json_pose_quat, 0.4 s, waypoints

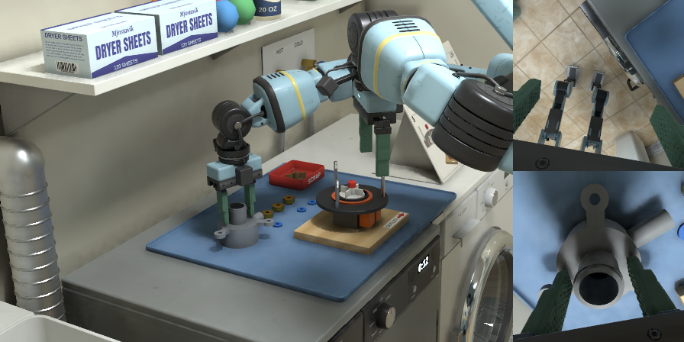R 646 -377 69, 0 1 -100, -85 -52 0, 56. L 432 -20 306, 0 0 -100, 0 -100 0, 110. Base. Camera 735 1301 794, -8 -93 -35, -99 10 -5
{"right": {"position": [0.646, -0.377, 0.069], "rotation": [0.002, -0.872, 0.490, 0.002], "gripper": 0.056}, "left": {"position": [0.432, -0.020, 0.306], "rotation": [0.000, 1.000, 0.000, 0.000], "gripper": 0.110}, "base": [0.000, 0.000, 0.000]}

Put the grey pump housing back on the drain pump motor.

{"right": {"rotation": [0.002, -0.870, 0.494, 0.002], "gripper": 0.000}}
